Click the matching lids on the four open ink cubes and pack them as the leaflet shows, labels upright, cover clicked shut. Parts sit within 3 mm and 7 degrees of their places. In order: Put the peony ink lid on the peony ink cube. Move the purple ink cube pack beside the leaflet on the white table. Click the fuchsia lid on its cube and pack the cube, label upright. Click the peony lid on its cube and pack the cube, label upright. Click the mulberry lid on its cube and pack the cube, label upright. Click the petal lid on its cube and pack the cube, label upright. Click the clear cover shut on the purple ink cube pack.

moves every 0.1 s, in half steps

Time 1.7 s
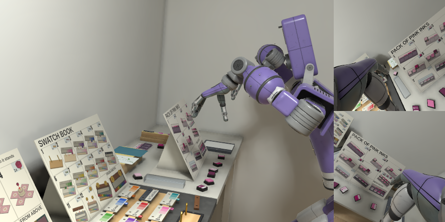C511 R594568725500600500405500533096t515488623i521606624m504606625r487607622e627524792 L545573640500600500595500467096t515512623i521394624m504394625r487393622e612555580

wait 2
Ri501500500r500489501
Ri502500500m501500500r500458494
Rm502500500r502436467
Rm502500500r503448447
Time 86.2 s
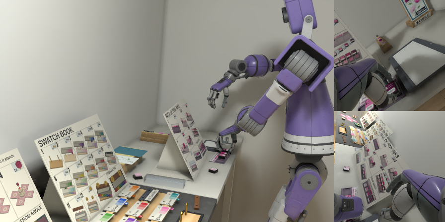C511 R568585764500600500411500454042t516519624i524575625m506576625r490540566e658531803 L582638754501600500594499467027t516473623i524431625m507431624r490457555e592582671

L500510500
L502508501
hold
L500502500
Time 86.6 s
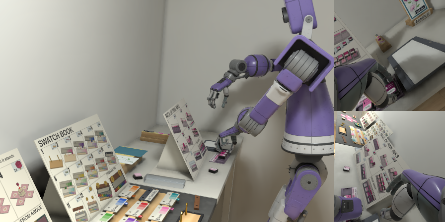C511 R568585764500600500411500454042t516519624i524575625m506576625r490540566e658531803 L582640754500600500594500467027t516473623i524431625m507431624r490457555e593582671

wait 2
Lt501484496i499508498m499508497
Lt499500500i500501500m500501500
Lt500501500i500499500m500499500
Lt500501500i500498500m500498500
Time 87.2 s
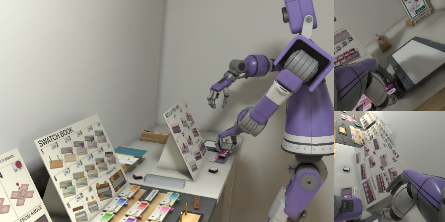C511 R568585764500600500411500454042t516519624i524575625m506576625r490540566e658531803 L582640754500600500594500467030t515475624i524430625m507430625r490457555e593582671

Lt500501500i500497500m500497500
Lt500502500i500497500m500497500
Lt500506500i500495500m500495500r500501504
Li500497500m500497500r500501505
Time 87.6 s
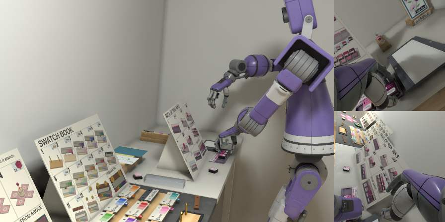C511 R568585764500600500411500454042t516519624i524575625m506576625r490540566e658531803 L582640754501600500594500467039t515479624i524425625m507425625r490458557e593582671

Lr500501505
Lm499500501r500501506
L500494500r500501505
L500486500r500501504
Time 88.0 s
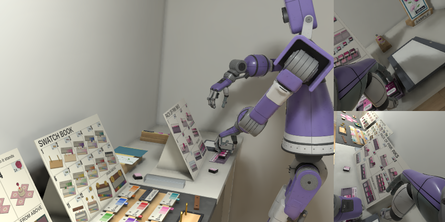C511 R568585764500600500411500454042t516519624i524575625m506576625r490540566e658531803 L582640754501600500594500467042t515482624i524425625m506425625r490459564e593582671

L499478496499504502500r500501502
L497470488499512502500
L492470475495524503500r500500501
L483474457491540504500e440494447
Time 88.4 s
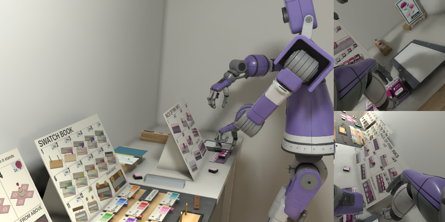C511 R568585764500600500411500454042t516519624i524575625m506576625r490540566e658531803 L581633750498600498589501455042t515482624i524425625m506425626r490460566e588582667

L481478447489550505500
L480480445489550507500
L487484454491542506500
L491490471495528503500
